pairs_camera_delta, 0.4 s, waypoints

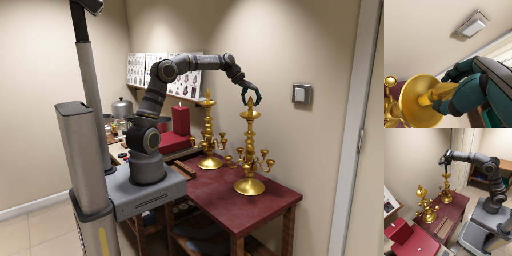R 267 -112 1176, 5 95 30, 95 4 -30, 31, tips 12 18 104, 20 61 105, 5 61 105. Base. Camera 704, -6 -95 -31

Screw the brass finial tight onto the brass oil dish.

position x=+0 y=-1 z=+0 rotation rx=-2.6 ry=-50.9 rz=-16.1 grip=+3 thumb thumb_x=+0 thumb_y=-2 thumb_z=+0 index index_x=+0 index_y=+1 index_z=+0 middle middle_x=+0 middle_y=+1 middle_z=+0 | base forward=+0 left=+0 turn_left=+0.0
